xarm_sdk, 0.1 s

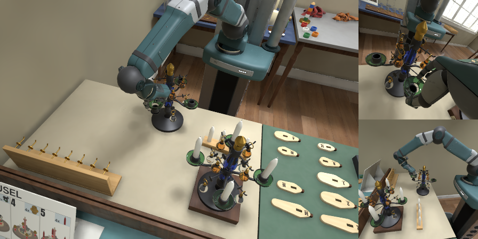R 526 -124 196, -15 -26 -95, -83 55 -2, 34, tips 13 13 124, 15 79 125, 6 45 63. Base. Camera 1057 202 785, -63 -26 -73, -46 88 8
arm.set_servo_cartesian([526.1, -123.6, 195.7, -178.7, -17.3, -123.9])
arm.set_gripper_position(297)
arm.move_thumb(13.5, 13.1, 124.3)
arm.move_index(14.7, 78.6, 125.5)
arm.move_middle(6.3, 44.8, 63.0)
base.move(0.0, 0.0, 0.0)

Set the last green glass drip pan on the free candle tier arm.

arm.set_servo_cartesian([526.1, -123.5, 195.6, -178.7, -17.3, -123.9])
arm.set_gripper_position(161)
arm.move_thumb(15.5, 28.1, 122.3)
arm.move_index(16.2, 62.6, 123.3)
arm.move_middle(6.3, 44.9, 63.0)
base.move(-0.1, 0.0, 0.0)
